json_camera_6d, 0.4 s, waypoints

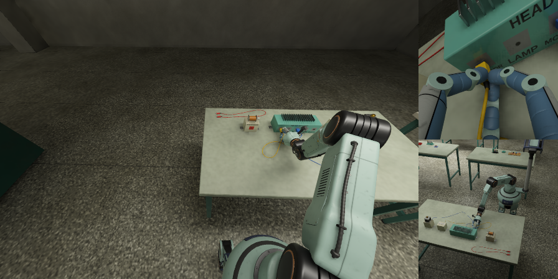R 492 -51 925, 3 -46 89, 47 79 39, 5, tips 0 -9 145, 5 5 143, -9 12 145. Base. Camera 736, 0 -63 -78
{"arm": {"position": [0.492, -0.051, 0.925], "rotation": [0.883, -0.403, -0.241, 0.468, 0.792, 0.392], "gripper": 0.005, "thumb": [0.000, -0.009, 0.145], "index": [0.005, 0.005, 0.143], "middle": [-0.009, 0.012, 0.145]}, "base": [0.000, 0.000, 0.000]}

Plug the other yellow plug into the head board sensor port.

{"arm": {"position": [0.492, -0.064, 0.933], "rotation": [0.882, -0.403, -0.243, 0.470, 0.786, 0.403], "gripper": 0.000, "thumb": [0.000, -0.006, 0.144], "index": [0.004, 0.003, 0.143], "middle": [-0.004, 0.003, 0.143]}, "base": [0.000, 0.001, 0.001]}
